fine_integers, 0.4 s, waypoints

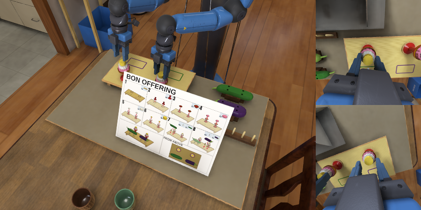R 468 -269 921, 17 -3 -98, -16 -99 0, 43. L 466 -68 888, 16 -3 -99, -22 -98 0, 40. Base. Camera 1095 247 1595, -53 -29 -80, -44 90 -3
46758,-26856,92097,31062,-2577,2757,4344,46571,-6793,88760,30952,-3398,2624,3951,0,0,0

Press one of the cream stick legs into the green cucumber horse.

46765,-26866,92102,31068,-2575,2743,4344,46602,-6710,89999,30950,-3396,2621,4337,-1,2,0
